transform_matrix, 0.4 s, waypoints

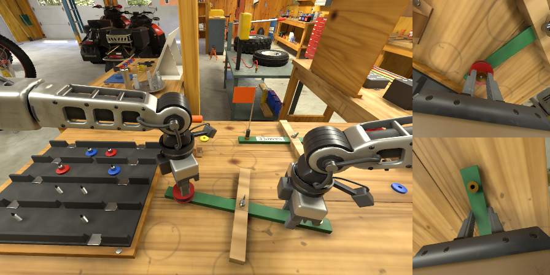R 347 -185 15, 0 0 -100, -98 20 0, 30. L 399 71 48, 0 0 -100, -89 -45 0, 23. Base. Camera 126 3 412, 79 3 -61, 3 -100 0
right matrix: -0.196 -0.981 0.004 0.347 -0.981 0.196 -0.005 -0.185 0.004 -0.005 -1.000 0.015; gripper: 0.030
left matrix: 0.451 -0.893 0.000 0.399 -0.893 -0.451 -0.001 0.071 0.001 0.001 -1.000 0.048; gripper: 0.023
base: 0.000 0.000 0.000

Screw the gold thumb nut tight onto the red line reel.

right matrix: -0.196 -0.981 0.004 0.348 -0.981 0.196 -0.004 -0.185 0.004 -0.005 -1.000 0.015; gripper: 0.025
left matrix: 0.445 -0.896 0.000 0.399 -0.896 -0.445 -0.001 0.071 0.001 0.001 -1.000 0.047; gripper: 0.034
